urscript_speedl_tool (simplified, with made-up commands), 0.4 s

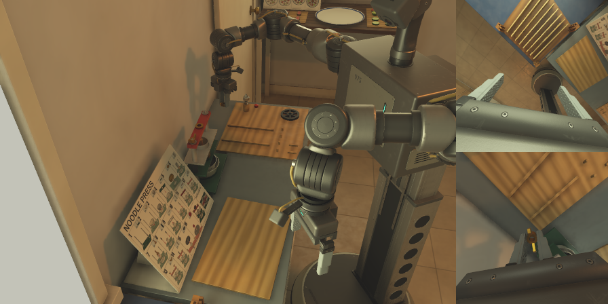R -50 961 1583, -1 100 0, 73 1 -68, 20. L 143 697 570, 0 100 0, -31 0 95, 110. Base. Camera 1168, -2 61 79, 100 4 0

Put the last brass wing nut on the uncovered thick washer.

right: speedl(in_tool([-0.161, 0.030, -0.106, 0.00, 0.02, -0.62]), a=5)
right: rq_move(255)
left: speedl(in_tool([0.000, 0.000, 0.000, 0.00, 0.00, 0.00]), a=5)
left: rq_move(0)
set_base([0.000, 0.000, 0.000])
